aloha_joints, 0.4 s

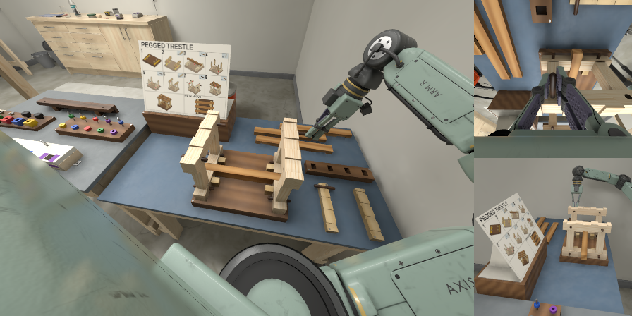R joints 53 108 -77 92 -55 94 114, 710 38 236, -11 29 -95, -93 -36 0, 11. Torso joints 609. Base. Head 31 49. Camera 223 41 576, 56 34 -75, 52 -85 0
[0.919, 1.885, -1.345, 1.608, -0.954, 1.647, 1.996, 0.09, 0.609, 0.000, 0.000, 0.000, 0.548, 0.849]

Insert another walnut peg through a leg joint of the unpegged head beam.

[0.908, 1.881, -1.334, 1.625, -0.956, 1.643, 2.025, 0.00, 0.608, 0.000, 0.000, 0.000, 0.547, 0.849]
